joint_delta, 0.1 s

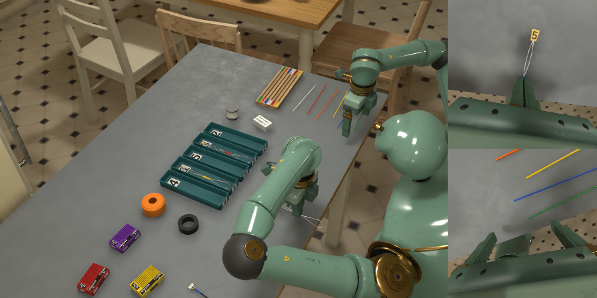R joints 151 52 -94 118 -106 124 -156, 504 -219 51, 0 -1 -100, 0 -100 1, 110. L joints 149 43 -92 126 156 -112 125, 463 150 24, -1 0 -100, 8 -100 0, 1. Torso joints 32. Camera 52 844 1032, 49 -52 -70, -76 -64 -6

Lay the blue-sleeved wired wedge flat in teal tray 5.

R499500500500500500500500 L535481495427552458478499
